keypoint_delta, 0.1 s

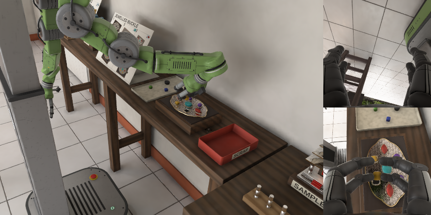R 113 581 1043, -31 77 55, 86 -1 50, 7, tips 18 -12 131, 18 12 130, -18 14 131, -18 -14 132. L -651 886 1360, -33 94 -12, 72 17 -67, 126, tips 18 74 147, 18 -74 147, -18 -74 147, -18 74 147. Base. Camera 1478, 2 53 85, 100 -3 0

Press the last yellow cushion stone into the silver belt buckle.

R508523488486499488491500497i500500500m500484490r500517489 L500500500500500500500500500r500500500
